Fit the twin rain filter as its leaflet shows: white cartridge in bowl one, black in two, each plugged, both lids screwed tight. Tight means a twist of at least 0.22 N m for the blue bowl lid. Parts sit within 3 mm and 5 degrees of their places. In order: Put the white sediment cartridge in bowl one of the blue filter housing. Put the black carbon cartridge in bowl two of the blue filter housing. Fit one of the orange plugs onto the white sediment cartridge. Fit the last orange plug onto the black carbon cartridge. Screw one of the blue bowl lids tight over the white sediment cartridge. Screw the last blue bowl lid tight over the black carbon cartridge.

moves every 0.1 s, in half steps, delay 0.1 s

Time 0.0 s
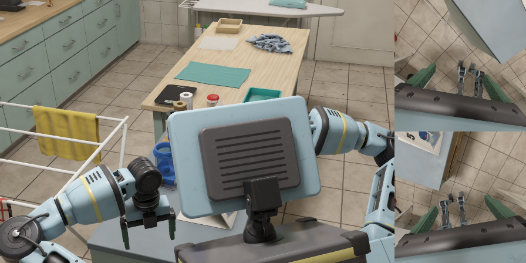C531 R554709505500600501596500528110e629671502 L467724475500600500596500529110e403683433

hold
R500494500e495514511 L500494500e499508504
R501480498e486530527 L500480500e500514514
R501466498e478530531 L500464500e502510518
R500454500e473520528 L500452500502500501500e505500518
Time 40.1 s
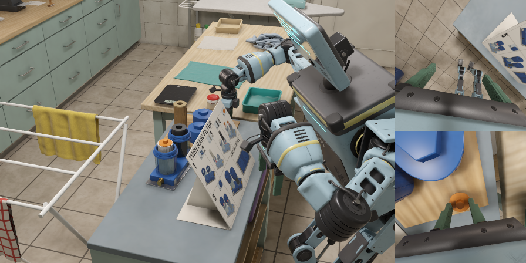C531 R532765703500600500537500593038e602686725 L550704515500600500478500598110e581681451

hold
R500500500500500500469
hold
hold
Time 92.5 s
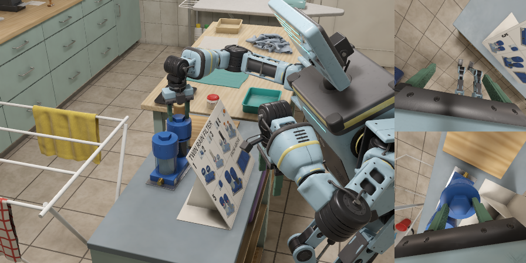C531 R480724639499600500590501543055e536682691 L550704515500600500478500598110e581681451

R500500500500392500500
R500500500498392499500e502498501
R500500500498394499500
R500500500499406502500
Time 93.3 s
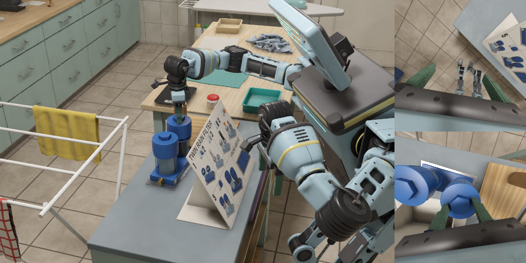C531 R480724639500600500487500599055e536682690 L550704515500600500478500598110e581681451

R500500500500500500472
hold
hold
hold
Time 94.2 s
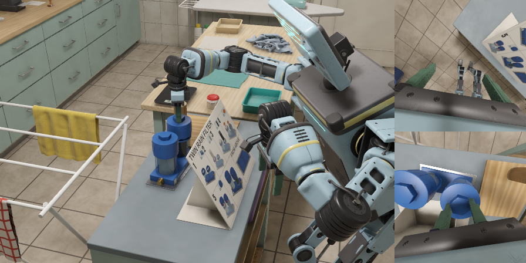C531 R480724639500600500501500600040e536683690 L550704515500600500478500598110e581681451

R501500498501602498500
R501500498501606498500
R501500498501606498500
R501500498501606498500
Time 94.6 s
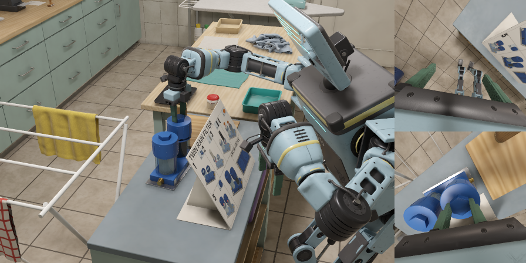C531 R480724639499600500567501574040e536682691 L550704515500600500478500598110e581681451

R501500498501606498500e500494500
R501500498502608497500
R501500498502608497500
R501500498502608497500
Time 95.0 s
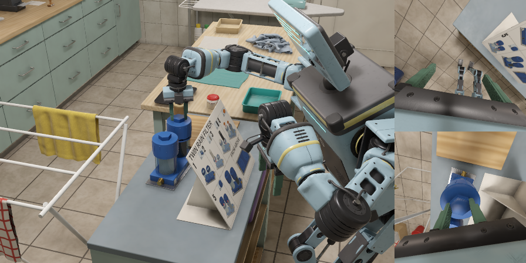C531 R480724639499600499600501504040e536682691 L550704515500600500478500598110e581681451

R501500498502606497500
R500500497501606498500
R500500497501606498500e498492496
R500500500501608498500
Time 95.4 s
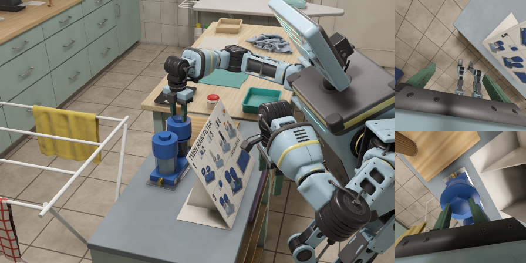C531 R480724639499600500572501431040e536682691 L550704515500600500478500598110e581681451

R500500500501608498500
R500500500501606498500
R498500499501606498500
R498500499501606498500
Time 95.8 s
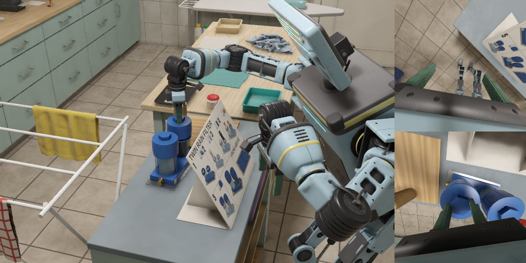C531 R480725639499600500501500400040e536681691 L550704515500600500478500598110e581681451

R498500499501608498500
R500500500501608498500e500496500
R500500500501606498500
R500500500502606497500
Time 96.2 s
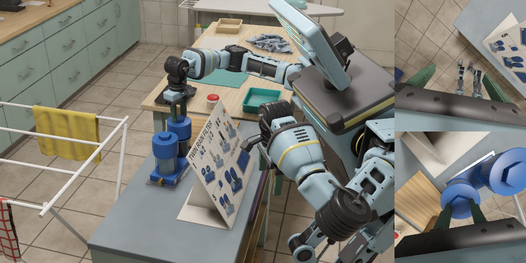C531 R480725639499600499429499429040e536682691 L550704515500600500478500598110e581681451

R500500500502608497500
R500500500502608497500
R500500500502594497500e498492496
R500500500502572497500
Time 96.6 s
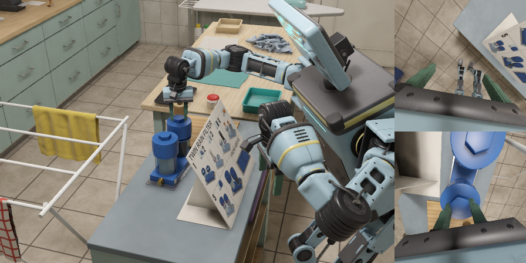C531 R480725639499600499400499501040e537682691 L550704515500600500478500598110e581681451

R500500500502544497500
R500500500501518498500
hold
hold
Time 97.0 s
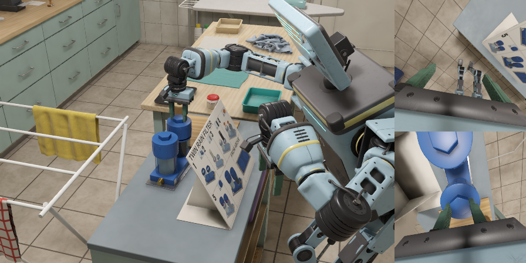C531 R480725639499600500407499536040e536681691 L550704515500600500478500598110e581681451

R500500500500500497515
hold
hold
R500500500500500500500
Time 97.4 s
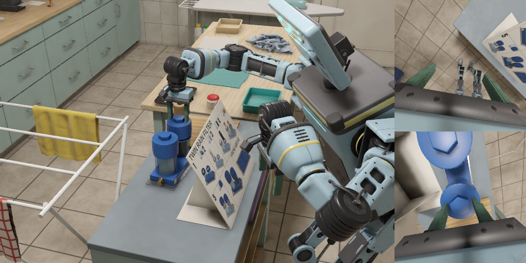C531 R480725639500600500407500536055e536681691 L550704515500600500478500598110e581681451

R500500500500494500500
R500500500500470500500
R500500500500444500500
R500500500499418502500
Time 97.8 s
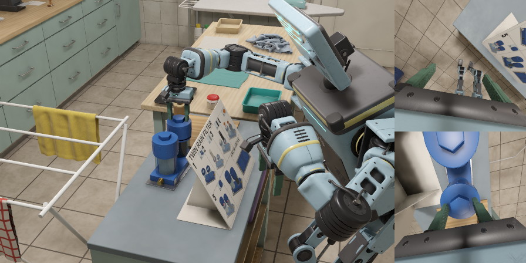C531 R480725639500600500402500522055e536681690 L550704515500600500478500598110e581681451

R500500500499402502500
R500500500500394500500
R500500500498392499500e502498501
R500500500497392500500
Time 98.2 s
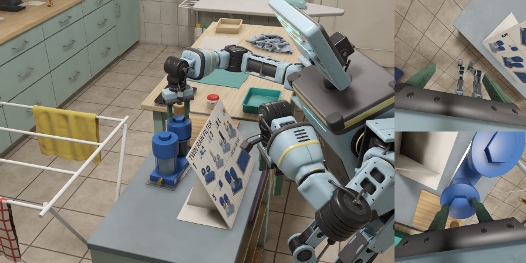C531 R480725639500600500413500451055e536682690 L550704515500600500478500598110e581681451

R500500500499394502500
R500500500499394502500
R500500500500392500500
R500500500500392500500e502496501
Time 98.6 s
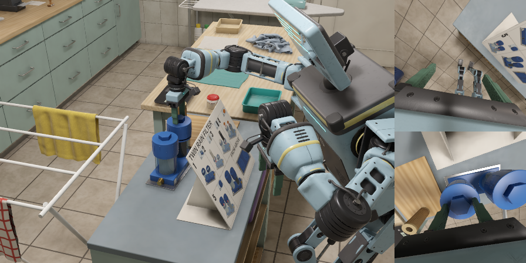C531 R480725639500600500474500404055e536682690 L550704515500600500478500598110e581681451

R500500500498392499500
R500500500497394500500
R500500500497394500500
R500500500499392502500
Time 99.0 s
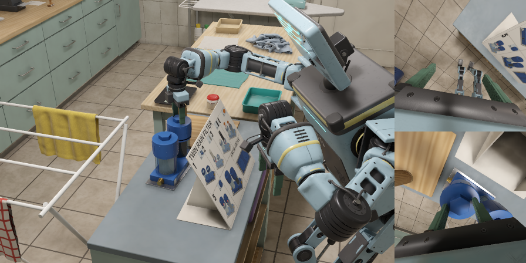C531 R480725639500600500551500414055e536682690 L550704515500600500478500598110e581681451

R500500500500392500500e502498501
R500500500500394500500
R500500500498392499500
R500500500497392500500
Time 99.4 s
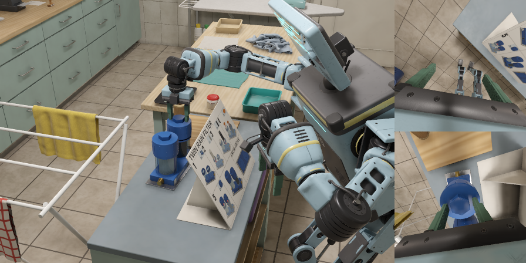C531 R480725639500600500597500476055e536682690 L550704515500600500478500598110e581681451

R500500500497392500500e500494500
R500500500500394500500
R500500500500394500500
R500502500497394500500
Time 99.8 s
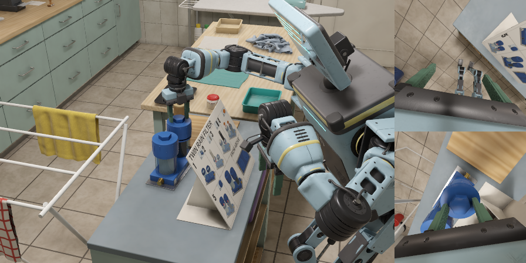C531 R480725639500600500585500553055e536682690 L550704515500600500478500598110e581681451

R500500500497392500500
R500500500500392500500
R500500500500398500500
R500500500500418500500e500494500
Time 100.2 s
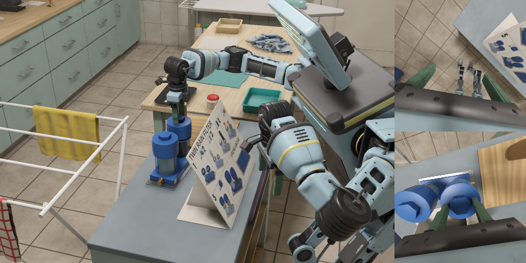C531 R480725639500600500521500598055e536683690 L550704515500600500478500598110e581681451

R500500500500442500500
R500498500500468500500
hold
hold
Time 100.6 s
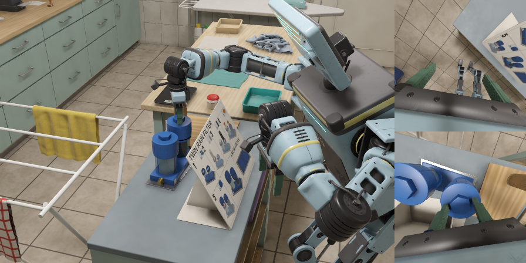C531 R480725639500600500484500599055e536682690 L550704515500600500478500598110e581681451

R500500500500502500472
hold
hold
hold
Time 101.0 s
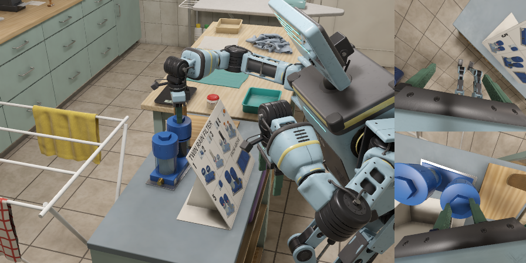C531 R480725639500600501485499599040e536682690 L550704515500600500478500598110e581681451

R500500500498506499500
R500500500500528500500
R500502500500556500500
R500502500500582500500
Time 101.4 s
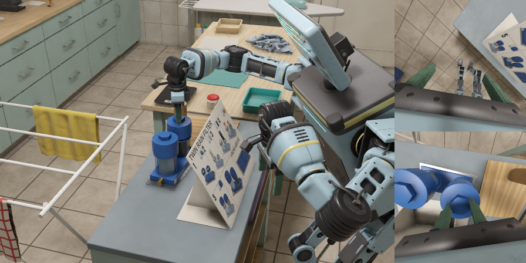C531 R480725639500600500499500600040e536682690 L550704515500600500478500598110e581681451

R500502500500600500500
R500502500502606501500
R501502498503608500500
R500502500503608500500e502494501
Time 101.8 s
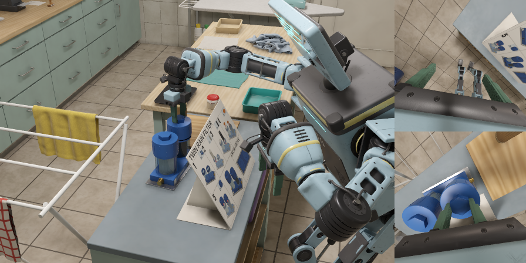C531 R480725639500600499567501575040e536683691 L550704515500600500478500598110e581681451

R500502500503606500500
R500502500504608498500
R500502500502608497500
R501502498501608498500
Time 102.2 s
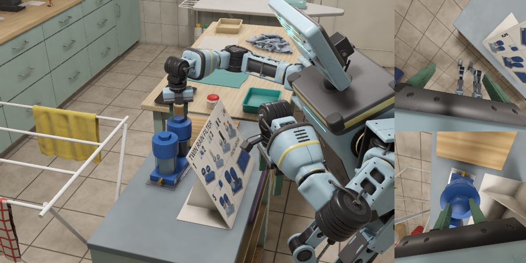C531 R480725639499600500599501514040e536682691 L550704515500600500478500598110e581681451

R501502498501608498500
R500502500501606498500e500494500
R500502500502606497500
R500502500502608497500
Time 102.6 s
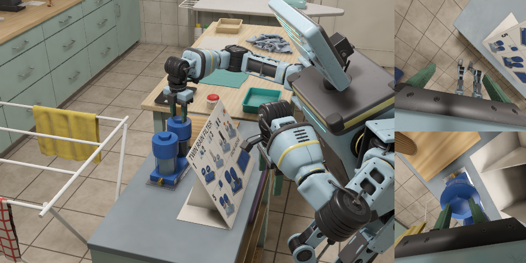C531 R480725639499600500573501432040e536682691 L550704515500600500478500598110e581681451

R500502500501608498500
R500502500501608498500
R500502500501608498500
R500502500501606498500
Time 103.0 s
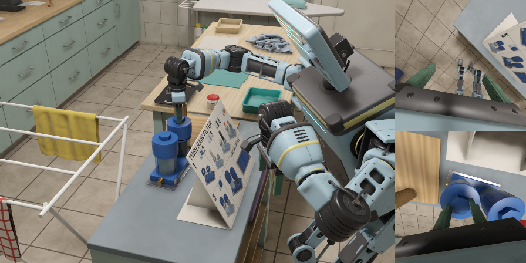C531 R480725639500600500511500401040e536682691 L550704515500600500478500598110e581681451

R500502500501606498500e498492496
R500502500501608498500
R500502500502608497500
R500502500502608497500
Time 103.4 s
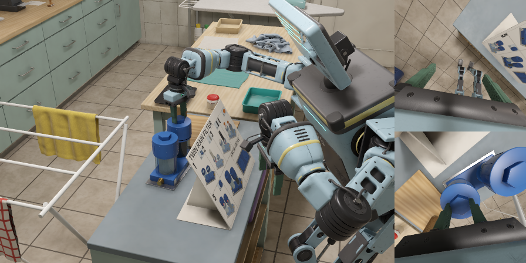C531 R480725639499600499429499429040e537681691 L550704515500600500478500598110e581681451

R500502500502608497500
R500502500502608497500
R500502500502602497500
R500500500502584497500e496490495
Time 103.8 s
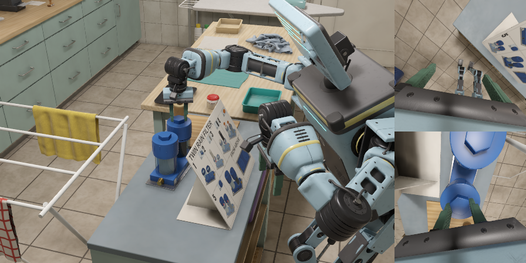C531 R480726639499600499400499501040e537682691 L550704515500600500478500598110e581681451

R500500500501560496500
R500500500500530497500
R500500500500510497500
hold
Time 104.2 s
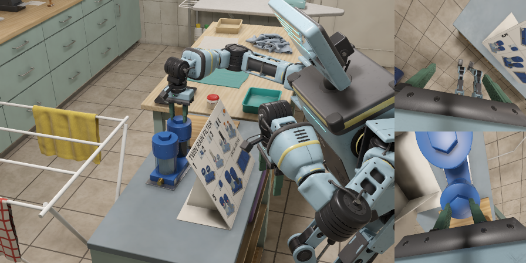C531 R480726639499600500407499537040e537681691 L550704515500600500478500598110e581681451

hold
R500500500500500497515
hold
hold
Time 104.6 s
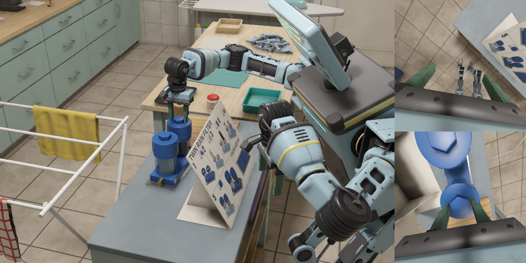C531 R480726639499600500407499537048e537681691 L550704515500600500478500598110e581681451

hold
R500500500500494500500
R500500500500472500500
R500500500500446500500
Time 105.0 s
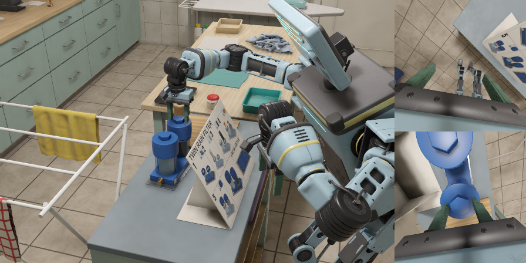C531 R480726639500600500407500536055e536681691 L550704515500600500478500598110e581681451

R500500500498422499500
R500500500497406500500
R500502500499400502500
R500500500499400502500
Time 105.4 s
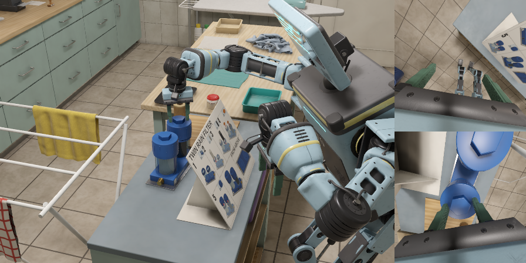C531 R480726639500600500404500474055e536682691 L550704515500600500478500598110e581681451

R500500500500400500500e502498501
R500500500500400500500
R500500500499398502500
R500500500497398500500
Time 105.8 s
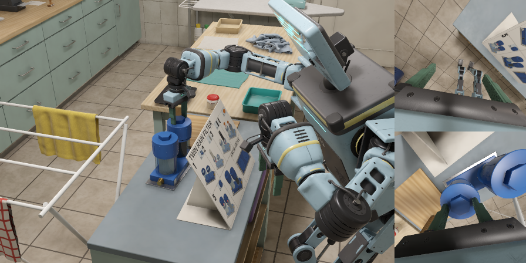C531 R480726639500600500447500415055e536682690 L550704515500600500478500598110e581681451

R500500500498400499500
R500500500500400500500e502496501
R500500500499398502500
R500500500497398500500
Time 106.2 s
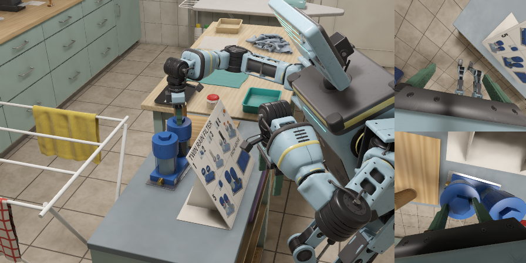C531 R480726639500600500520500402055e536682690 L550704515500600500478500598110e581681451

R500500500498400499500
R500500500500400500500
R500500500499398502500e500494500
R500500500497398500500
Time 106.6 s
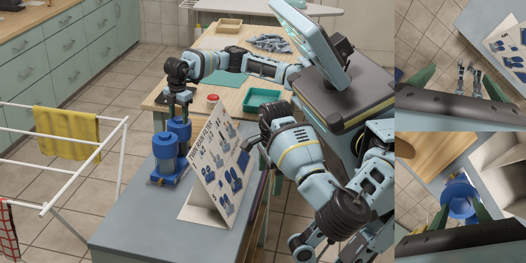C531 R480726639500600500582500442055e536683690 L550704515500600500478500598110e581681451

R500500500497400500500
R500502500500400500500
R500500500500398500500
R500500500500404500500
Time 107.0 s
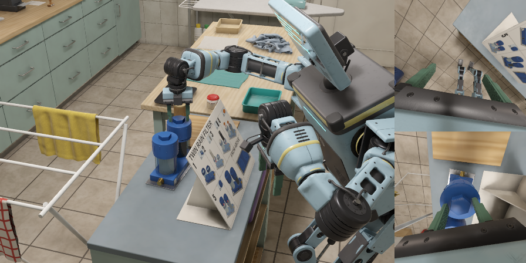C531 R480726639500600500600500504055e536682691 L550704515500600500478500598110e581681451

R500500500499422502500
R500500500498444499500
R500500500498470499500
hold
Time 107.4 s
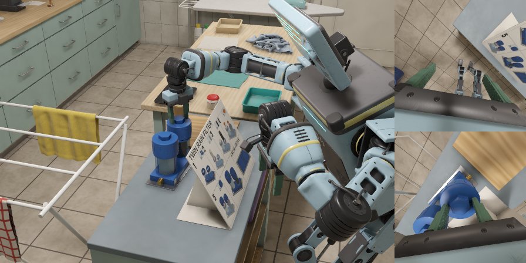C531 R480726639500600500581500559055e536683691 L550704515500600500478500598110e581681451

hold
R500500500500502500472
hold
hold
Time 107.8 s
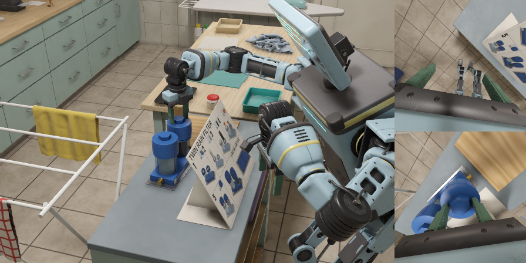C531 R480726639500600500579500562048e536683691 L550704515500600500478500598110e581681451

hold
R500500500500506500500e500492500
R500500500502526501500
R500500500502552501500
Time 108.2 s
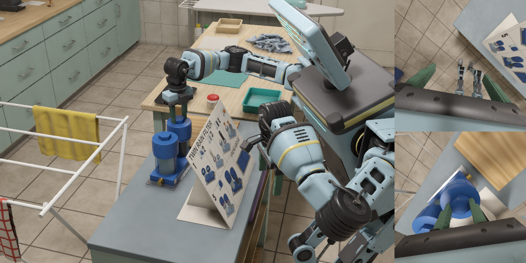C531 R480726639500600500581500559040e536683691 L550704515500600500478500598110e581681451

R500500500502578501500
R500500500503594500500
R500500500503598500500
R500500500503598500500
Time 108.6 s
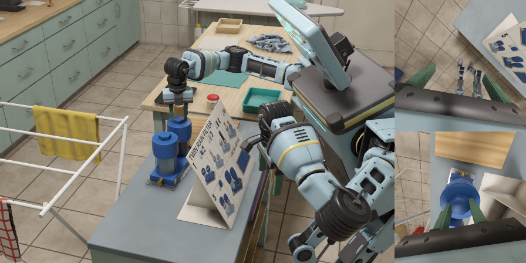C531 R480726639500600499600500503040e536683691 L550704515500600500478500598110e581681451

R500500500503600500500e500496500
R500500500504600498500
R500500500502600497500
R500500500501600498500
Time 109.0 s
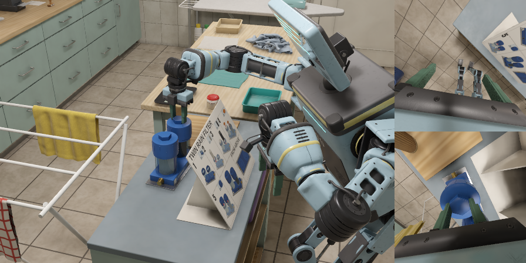C531 R480726639499600500582500442040e536682691 L550704515500600500478500598110e581681451

R500500500501600498500
R500500500501600498500e502492501
R500500500501600498500
R501500498501600498500
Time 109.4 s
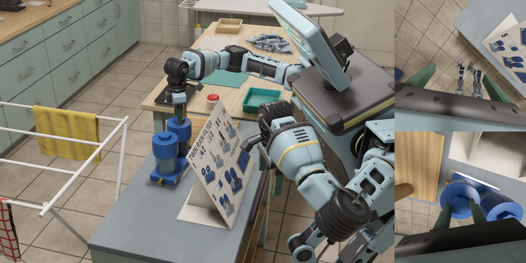C531 R480726639500600499512499401040e536682691 L550704515500600500478500598110e581681451

R501500498502600497500
R501500498502600497500
R501500498504600498500
R501500498504598498500
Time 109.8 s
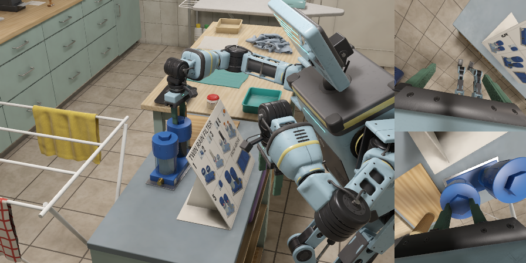C531 R480726639500600499441499419040e536682691 L550704515500600500478500598110e581681451

R501500498502588497500
R501500498502578497500
R501500498502568497500e500494497
R501500498502558497500
